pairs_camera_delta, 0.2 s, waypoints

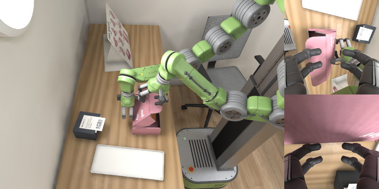R -77 96 1091, -5 68 73, 2 73 -68, 46, tips 18 -31 131, 18 31 131, -18 31 130, -18 -31 131. L 33 28 936, -34 59 73, -94 -20 -28, 46, tips 18 31 130, 18 -31 131, -18 -31 131, -18 31 130. Base. Camera 976, 5 -62 -79

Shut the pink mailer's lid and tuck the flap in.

R: position x=+3 y=+0 z=+0 rotation rx=+0.1 ry=+0.0 rz=+0.0 thumb thumb_x=+0 thumb_y=-1 thumb_z=+0 index index_x=+0 index_y=+0 index_z=+0 middle middle_x=+0 middle_y=+0 middle_z=+0 ring ring_x=+0 ring_y=+0 ring_z=+0 | L: position x=+30 y=+27 z=+36 rotation rx=-0.1 ry=+4.6 rz=-2.0 grip=-1 thumb thumb_x=+0 thumb_y=+0 thumb_z=+0 index index_x=+0 index_y=+0 index_z=+0 middle middle_x=+0 middle_y=+0 middle_z=+0 ring ring_x=+0 ring_y=+0 ring_z=+0 | base forward=+0 left=+0 turn_left=+0.0
